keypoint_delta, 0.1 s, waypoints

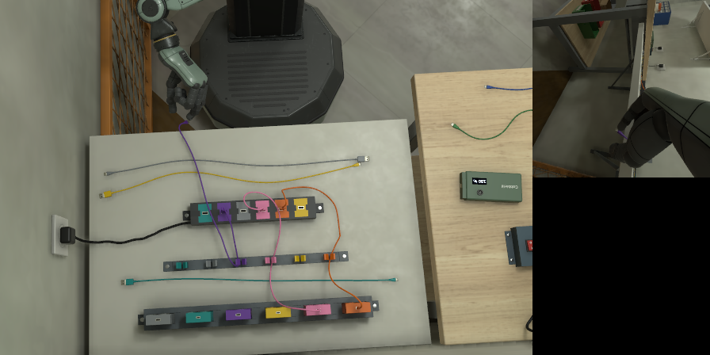R -212 1444 467, -27 61 -74, 91 -8 -40, 14, tips 19 32 149, 21 80 150, 8 52 89, -13 48 80. Base. Camera 2269, 0 98 20, 100 0 0

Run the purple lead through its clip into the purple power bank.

R491493497516506496509507503t500500500i500500500m500500500r500500499 B500500500
